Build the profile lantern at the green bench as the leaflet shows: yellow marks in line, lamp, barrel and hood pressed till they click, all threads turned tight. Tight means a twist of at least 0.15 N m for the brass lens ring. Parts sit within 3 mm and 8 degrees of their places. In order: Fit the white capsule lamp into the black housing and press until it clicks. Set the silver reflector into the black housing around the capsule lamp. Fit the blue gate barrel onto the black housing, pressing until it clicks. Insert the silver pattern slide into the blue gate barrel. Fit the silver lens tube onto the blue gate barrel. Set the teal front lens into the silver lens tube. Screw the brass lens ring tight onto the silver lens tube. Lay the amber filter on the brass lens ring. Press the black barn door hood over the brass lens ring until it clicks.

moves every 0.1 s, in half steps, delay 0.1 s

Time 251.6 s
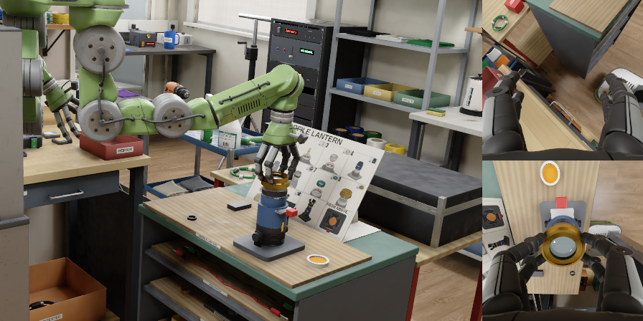C517 R537636665500600500416501446052t519468646i518535646m482535647r482466646e466596643 L382642775563577507484522404126t518574647i518426647m482426647r482574647e359620700

R497508497500616500500e500506500
R497506497500616500500e498506499
R497506497500616500500e498506501
R498506499500616500500e498506501
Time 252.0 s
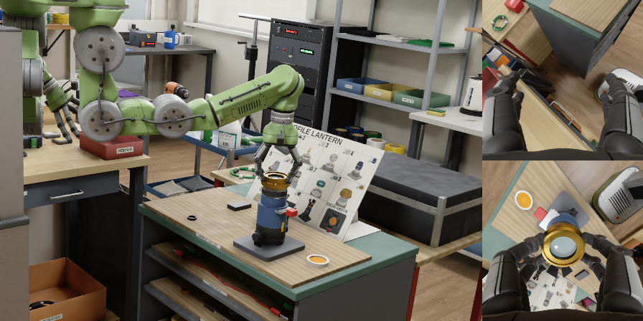C517 R537637664500600501403500524052t519468646i518535646m482535647r482466646e466596643 L382642775563577507484522404126t518574647i518426647m482426647r482574647e359620700

R498506499498616501500e498504501
R498506499499616502500e498504501
R497506497501616502500e498504501
R497506497500616500500e498504499
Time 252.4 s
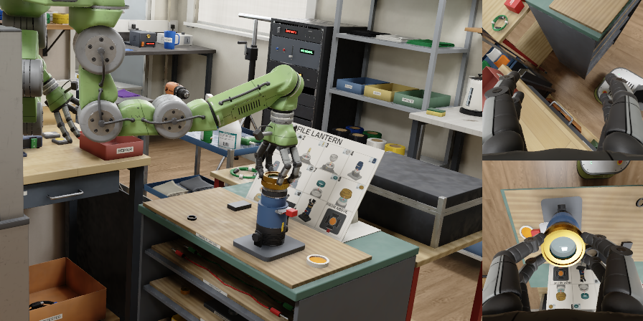C517 R537637664500600501451499587052t519468646i518535646m482535647r482466646e466597643 L382642775563577507484522404126t518574647i518426647m482426647r482574647e359620700

R495506497499614502500e498502501
R495506497501616502500i500447474m500447473r500552474e500502500
R497506497501616502500e500504500
R495504497501616502500e500502500
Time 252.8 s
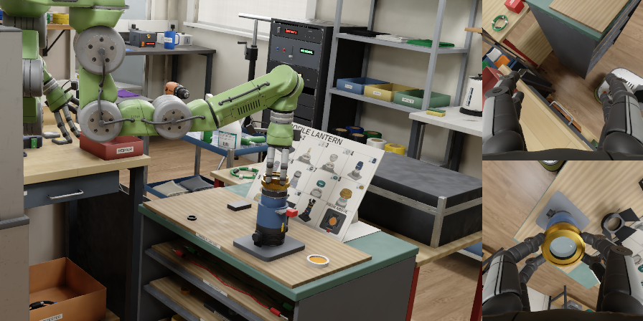C517 R537637664501600501529499596052t519468646i518535646m482535647r482466646e466597643 L382642775563577507484522404126t518574647i518426647m482426647r482574647e359620700

R496504499501616502500e501502502
R498504499501616502500e500500500
R498504499501616502500e500500500
R498504499501614502500
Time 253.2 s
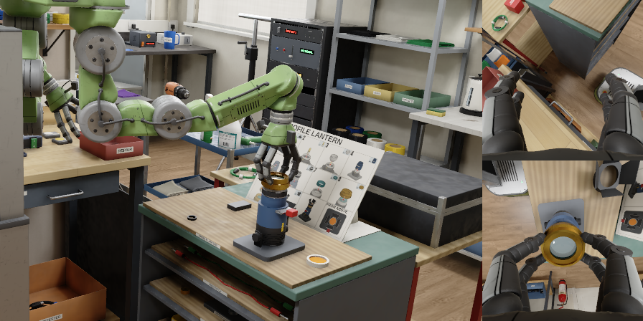C517 R537637664501600500589499546052t519468646i518535646m482535647r482466646e466597643 L382642775563577507484522404126t518574647i518426647m482426647r482574647e359620700

R498504499502614501500e504514501
R498504499502610501500
R496504499502592501500
R496504499500568500500
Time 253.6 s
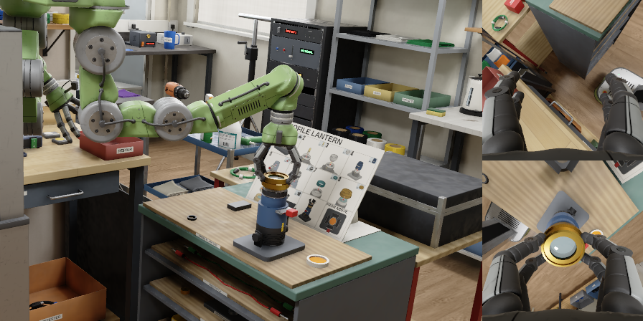C517 R537637665500600500595500470052t519468646i518535646m482535647r482466646e467599643 L382642775563577507484522404126t518574647i518426647m482426647r482574647e359620700

R496502499500538500500
Rt499536485m500447474r500551475
R497500497t499527491i500459484m500459484r500540484
R497500497502500501500t499506499i500485497m500485497r500514497
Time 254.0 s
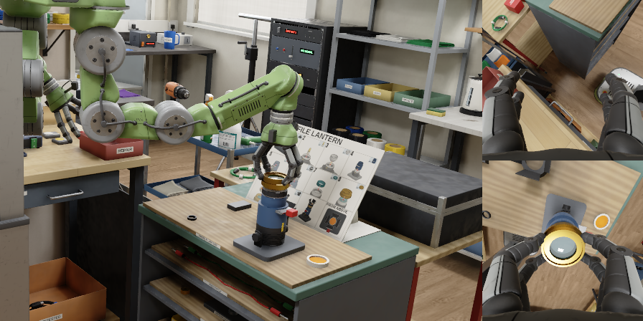C517 R537637665501600500586499449052t519468646i518535646m482535647r482466646e467600643 L382642775563577507484522404126t518574647i518426647m482426647r482574647e359620700

Rt499491501i500505500m500505500r500494500
Rt500489500i500508500m500508500r500490500
Rt500489500i500510500m500510500r500489500
Rt500494500i500508500
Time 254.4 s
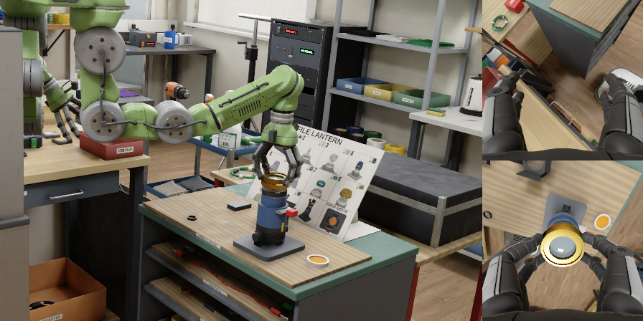C517 R537637664500600501586500449065t518459646i518539646m482540647r482460646e467600643 L382642775563577507484522404126t518574647i518426647m482426647r482574647e359620700

Rt500499500i500503500m500502500r500498500
R498498501i500499500
Ri500499500
Rt500501500r500501500
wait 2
R498498499500478500500
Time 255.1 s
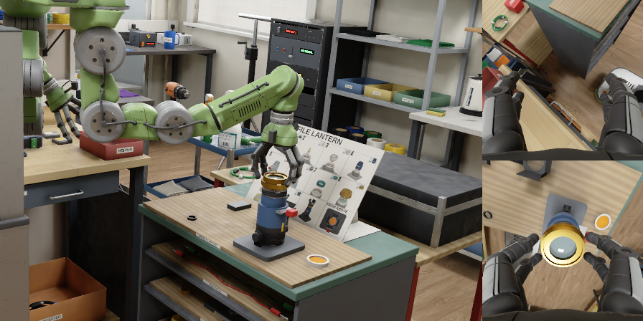C517 R537637665500600501586500449071t519457646i518544646m482544647r482456646e467600643 L382642775563577507484522404126t518574647i518426647m482426647r482574647e359620700

R498498499500454500500
R498498499500426500500
R498498499499406498500
R498500499499394498500
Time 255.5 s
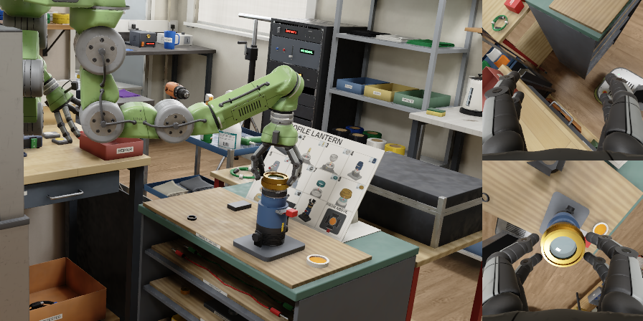C517 R537637664500600500597500476071t519457646i518544646m482544647r482456646e467599643 L382642775563577507484522404126t518574647i518426647m482426647r482574647e359620700

R498500499500390500500
R498498499500390500500
R499498498500388500500
R498498499500390500500
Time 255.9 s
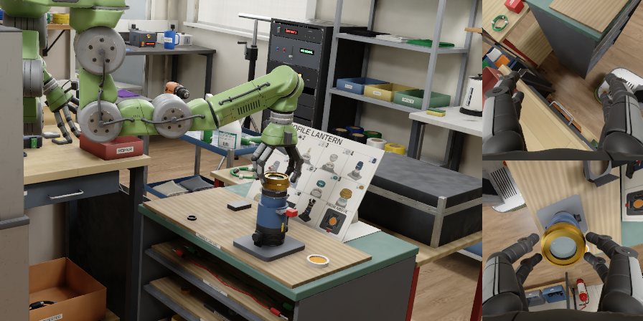C517 R537637664500600500581500558071t519457646i518544646m482544647r482456646e466595643 L382642775563577507484522404126t518574647i518426647m482426647r482574647e359620700

R498498499500390500500
R498498499499390498500
R499498498499390498500
R499498498500390500500e502496499
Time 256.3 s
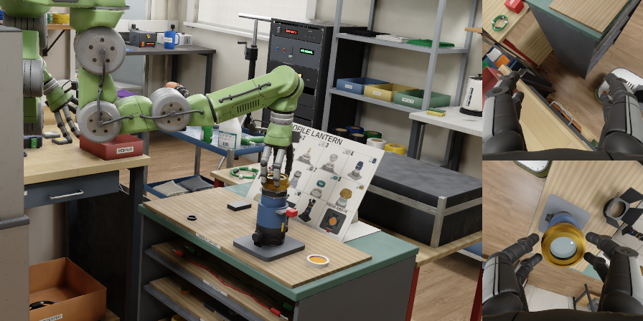C517 R537637664500600500516500599071t519457646i518544646m482544647r482456646e464591642 L382642775563577507484522404126t518574647i518426647m482426647r482574647e359620700

R499498498500390500500
R498500501500388500500e502500501
R498498501500388500500e501500502
R498498501500388500500e502504501 Le499492498
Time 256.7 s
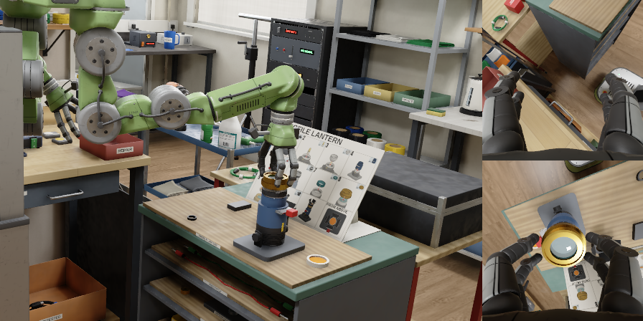C517 R537637664500600500442500581071t519457646i518544646m482544647r482456646e465591642 L382642775563577507484522404126t518574647i518426647m482426647r482574647e359620701

R498498499499388498500
R498498499499388498500e500500500
R498500499500390500500e502502501
R498498501500390500500e504502501
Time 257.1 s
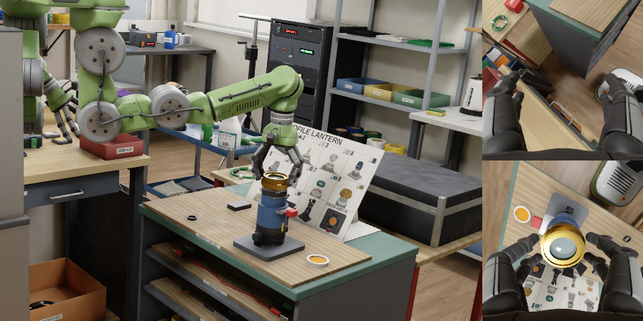C517 R537637664500600500401500516071t519457646i518544646m482544647r482456646e465591642 L382642775563577507484522404126t518574647i518426647m482426647r482574647e359619700

R498498501500390500500e502500499
R498500501500390500500e500500500
R498498499500388500500e500500500
R498498499502388499500e500502500
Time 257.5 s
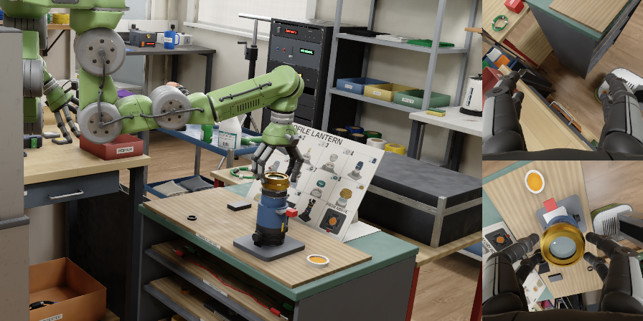C517 R537637665500600500419500442071t519457646i518544646m482544647r482456646e465591643 L382642775563577507484522404126t518574647i518426647m482426647r482574647e359619700

R498498499501390498500e500502500
R498498499499390498500e500500500
R496498499499388498500e500500500
R498498499500390500500
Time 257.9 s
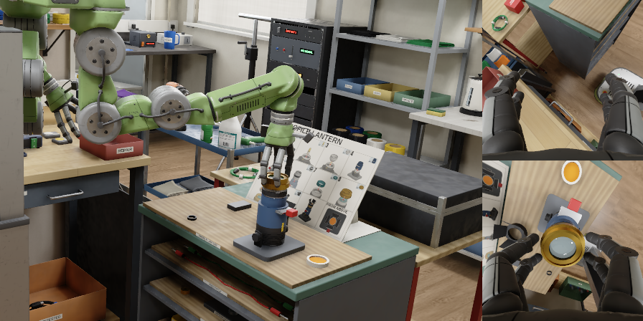C517 R537637665500600500484500401071t519457646i518544646m482544647r482456646e465591642 L382642775563577507484522404126t518574647i518426647m482426647r482574647e359619700

R498500499500394500500e500498500 Le500498500
R498498499500414500500
R498500499500436500500
R498498499500466500500
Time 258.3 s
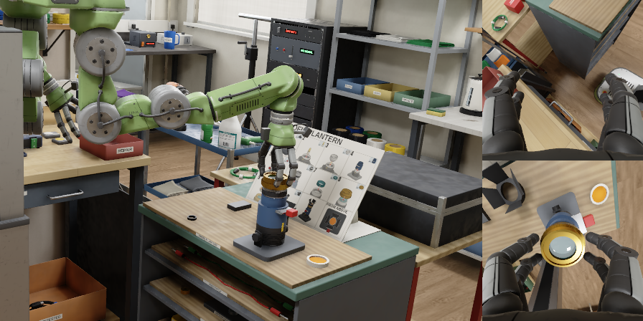C517 R537637665500600500544500410071t519457646i518544646m482544647r482456646e464590642 L382642775563577507484521404126t518574647i518426647m482426647r482574647e359619700

hold
R498498499500498500500
Rt500503500i500497500m500497500r500503500
Rt500509500i500491500m500492500r500509500
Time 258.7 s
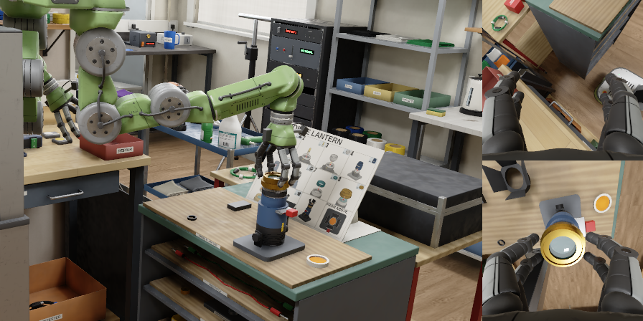C517 R537637664500600500558500418071t519457646i518544646m482544647r482456646e464589642 L382642775563577507484522404126t518574647i518426647m482426647r482574647e359619700

Rt500512500i500488500m500488500r500512500
Rt500504500i500497500m500497500r500503500
Rt500505499i500492499m500492499r500507499
Ri500492499m500492499r500507499
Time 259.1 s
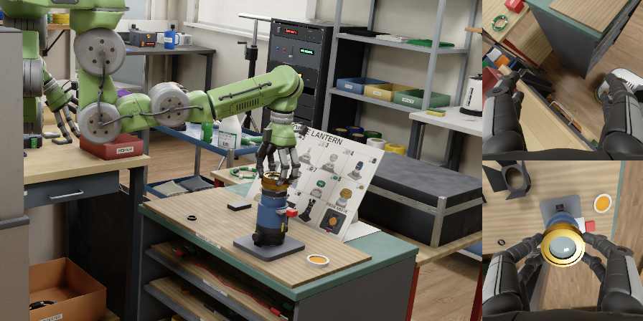C517 R537637664500600500558500418056t519464646i518536646m482536647r482465646e464589642 L382642775563577507484522404126t518574647i518426647m482426647r482574647e359619700

Rt500509498i500487498m500488498r500511498
R498506499t500510499i500487498m500487498r500512498
R498514501t500511499i500486498m500486498r500513498
Rt500511498i500485497m500485497r500515497
R498514499t500512498i500483497m500483497r500516497
Rt500513497i500481496m500482496r500517497
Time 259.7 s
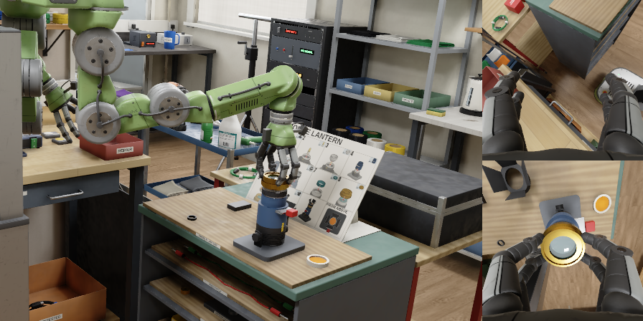C517 R537637665501600500558500418054t519466646i518535646m482535646r482466646e465589642 L381642775563577507484522404126t518574647i518426647m482426647r482574647e359619700

Ri500479496m500480496r500518497
R498514499501504502500t500514497i500478495m500479496r500520496
R498514499501522502500t500515496i500477494m500478495r500521495
R498514499501544502500t499516496i500475494m500477494r500523495
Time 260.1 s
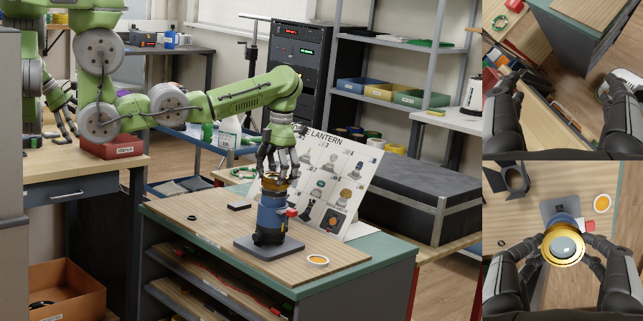C517 R537637665501600500556500417054t519466646i518535646m482535646r482466646e464590642 L382642775563577507484522404126t518574647i518426647m482426647r482574647e359619700

R499514498501574502500t499517496i500474493m500475494r500524494
R499514498502596501500t499518496i500473493m500474494r500525494
R499514498502608501500t500519495i500471492m500473493r500527493
R499514498501610502500t500520495i500470491m500471492r500528492
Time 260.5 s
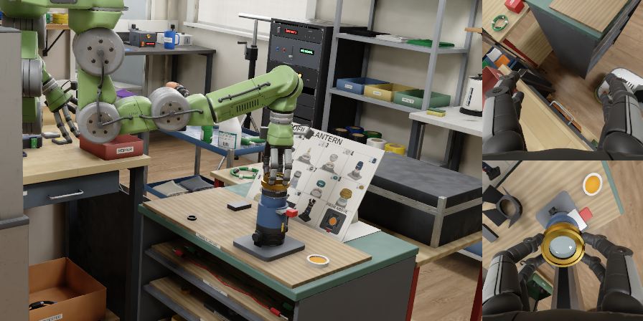C517 R537637665501600500495500400054t519466646i518535646m482535646r482466646e465593643 L381642775563577507484522404126t518574647i518426647m482426647r482574647e359619700

R499514498501612502500t500521495i500469491m500470492r500529492
R499514498502614501500t500522494i500467490m500469491r500531491
R499514498502614499500i500466489m500467490r500532490
R499514496502612499500t500523493i500465489m500466489r500533489e498516499
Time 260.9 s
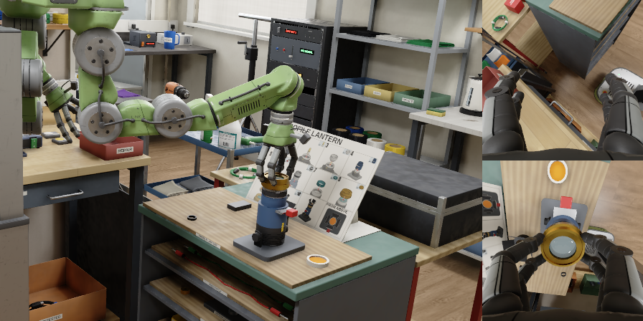C517 R537637665500600500426500433053t519466646i518535646m482535646r482466646e467597643 L381642775563577507484522404126t518574647i518426647m482426647r482574647e359619700

R499514496502612499500t499524493i500464489m500465489r500535489e495506497
R499514496502612499500t499525493i500463488m500464488r500536488e495506497
R499514496500612500500t499526492i500462487m500462487r500537487e498512499
R499514496500612500500t500527491i500461486m500461486r500538486e498512499
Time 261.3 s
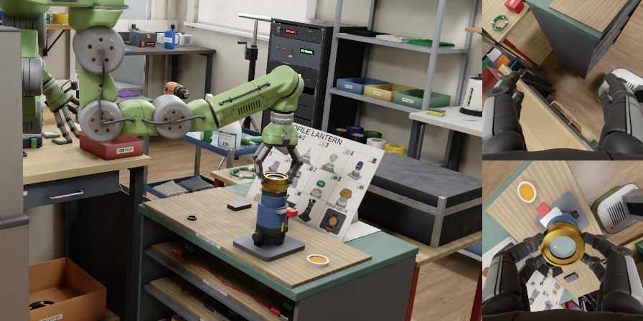C517 R537637665500600500400500505053t519466646i518535646m482535646r482466646e467597643 L382642775563577507484522404126t518574647i518426647m482426647r482574647e359619700

R499514496500612500500t500528491i500459485m500460485r500539485e495510497
R497514497500612500500t500529490i500458484m500459484r500540484e495510497
R497512497500612500500i500457483m500458483r500542483e495512497
R497512497500612500500t499530490i500456483m500457483r500543483e496512499
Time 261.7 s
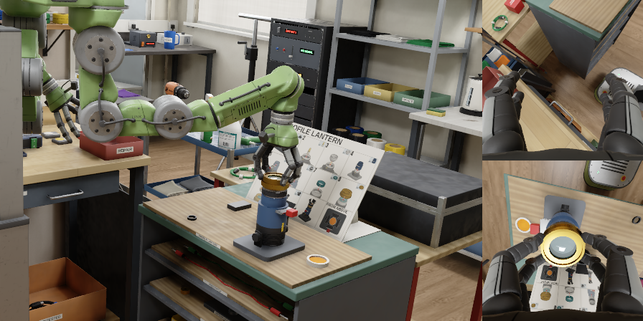C517 R537637665500600501432500574053t519467646i518535646m482535646r482466646e467597643 L382642775563577507484522404126t518574647i518426647m482426647r482574647e359619700

R497512497500614500500t499531489i500455482m500456482r500544482e496508499
R495512497501614502500t499532489i500454481m500454481r500545481e496506499
R495512497501612502500t500533488i500453480m500453480r500546480e498508499
R495512497501612502500i500452479m500452479e498508501
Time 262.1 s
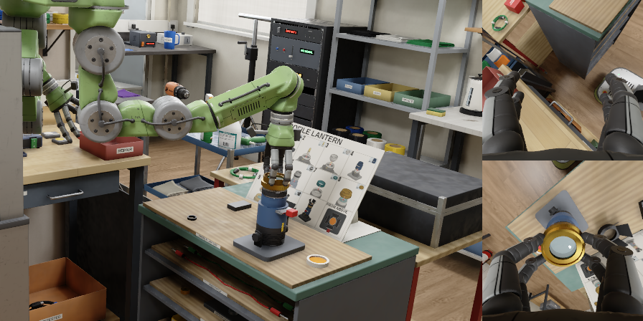C517 R537637664501600501505499600053t519467646i518535646m482535646r482466646e466598643 L382642775563577507484522404126t518574647i518426647m482426647r482574647e359619700

R495512497501612502500t500534487i500451478m500451478r500548479e498506501
R496512499501612502500t499535487i500450477m500450477r500549478e498504501
R496512499501612502500t499536486i500449476m500449476r500550477e500506500
R496512499501612502500t499536485i500448474m500448474r500551475e500508500
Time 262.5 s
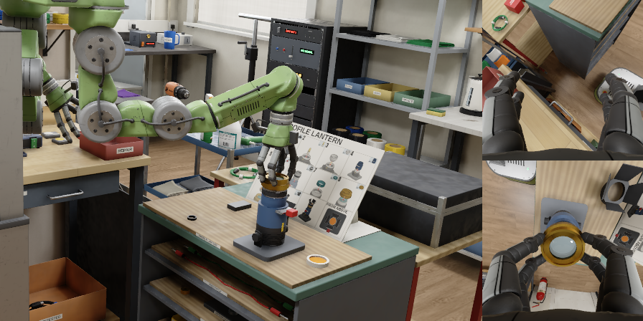C517 R537637664501600500567499575053t519467646i518535646m482535646r482466646e466598643 L382642775563577507484522404126t518574647i518426647m482426647r482574647e359619700

R496512499502614501500e499506498
R498512499502612501500t499538484i500446472m500447472r500552473e499510498
R498512499502612501500i500445472m500446472r500553473
R498512499502606501500t499539483i500444471m500445471r500554472
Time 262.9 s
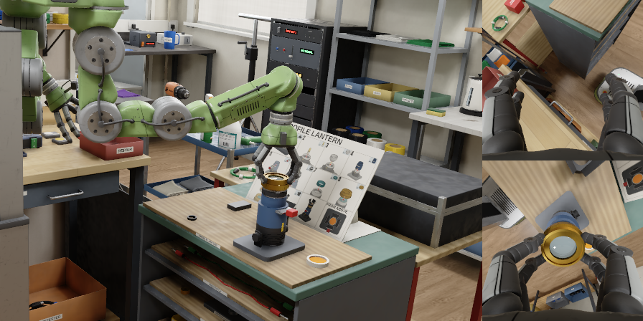C517 R537637664501600500600499506053t519467646i518535646m482535646r482466646e466598643 L382642775563577507484522404126t518574647i518426647m482426647r482574647e359619700

R498512499502588501500t500540482i500443469m500444469r500555470
R498510499502566501500
R498506499502538501500
R498500499t499539483i500444470m500444470r500554471
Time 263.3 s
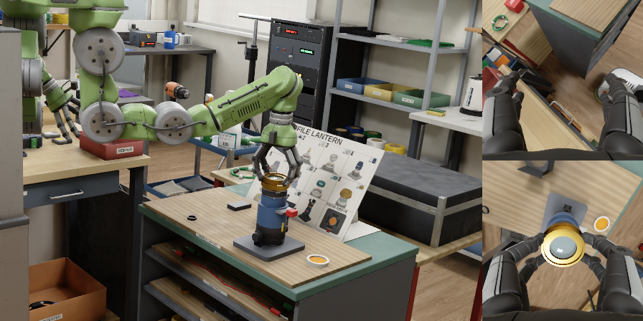C517 R537637665501600500586499450052t520468646i518536646m482535646r482466646e467601643 L382642775563577507484522404126t518574647i518426647m482426647r482574647e359619700

Rt499529490i500455482m500456482r500543483
Rt499508499i500482497m500483497r500515497
R498500499t499492501i500505500m500505500r500494501
Rt499489501i500508500m500509500r500490501
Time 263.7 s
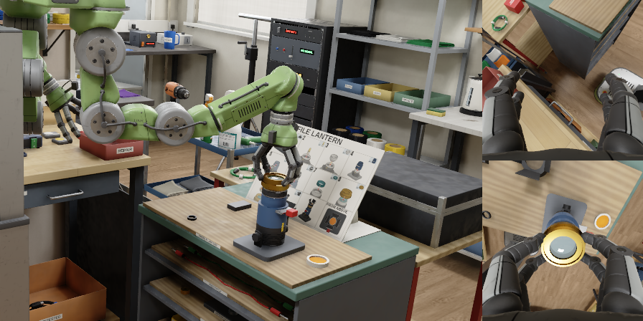C517 R537637665500600500586500449054t519465646i518536646m482535646r482466646e467601643 L382642775563577507484522404126t518574647i518426647m482426647r482574647e359619700

R498500499t499489500i500509500m500510500r500488500
Ri500508500m500508500
Rt500499500i500502500m500502500r500498500
hold
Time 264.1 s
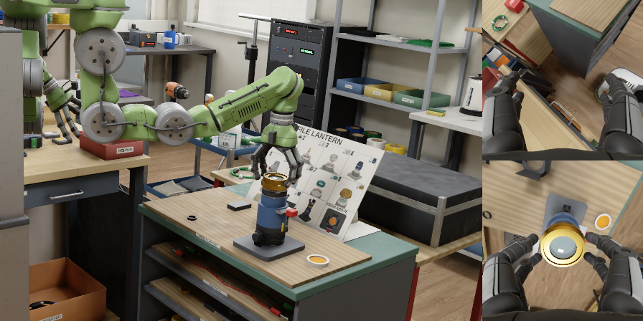C517 R537638664500600501586500449073t518455646i518544647m482544647r482455646e467601643 L382642775563577507484522404126t518574647i518426647m482426647r482574647e359619700

Rt500502500
Ri500499500m500499500
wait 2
R498498499500478500500
R498498499500454500500
R498498499500426500500
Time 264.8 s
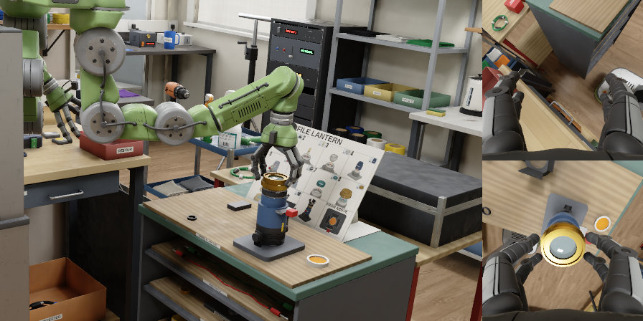C517 R537637664500600501593500463071t518457646i518544647m482544647r482457647e467601643 L382642775563577507484522404126t518574647i518426647m482426647r482574647e359619700

R498498499499406498500e491472499 Le500502500
R498498499499392498500
R498498499499390498500
R498500499500390500500
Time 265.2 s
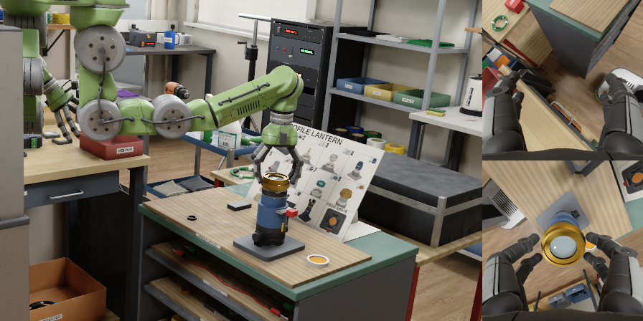C517 R537637664500600500597500523071t518457646i518543647m482544647r482457647e466596643 L382642775563577507484522404126t518574647i518426647m482426647r482574647e359619700

R499498498500390500500
R499500498500388500500
R499500498500388500500
R498498499499390498500e498494501
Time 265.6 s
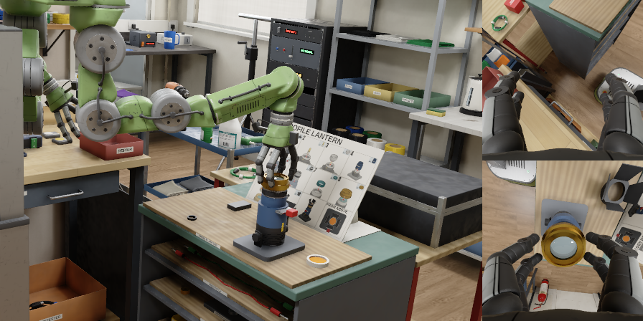C517 R537638664500600500544500590071t518457646i518543647m482544647r482457647e465592642 L382642775563577507484522404126t518574647i518426647m482426647r482574647e359619700

R498498499499390498500
R498498499500390500500e500498500
R500498500500390500500
R500498500500390500500e502498501
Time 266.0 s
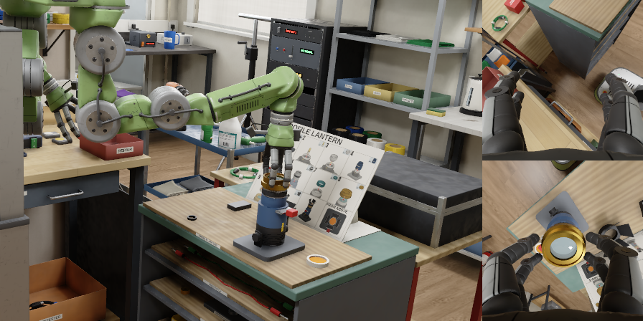C517 R537637664500600500468500595071t518457646i518543647m482544647r482457647e465591642 L382642775563577507484522404126t518574647i518426647m482426647r482574647e359619700

R498498501500388500500e502502501
R498500499500388500500e501504502
R498498499499390498500e500500500
R498498499499390498500e500500500
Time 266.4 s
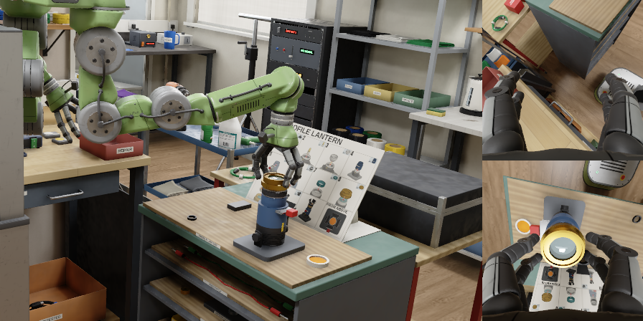C517 R537638664500600500410500544071t518457646i518543647m482544647r482457647e465591642 L382642775563577507484522404126t518574647i518426647m482426647r482574647e359619700

R498498501500388500500e502500501
R498500501500390500500
R498498501500390500500e500500500
R498498499500390500500e500504500
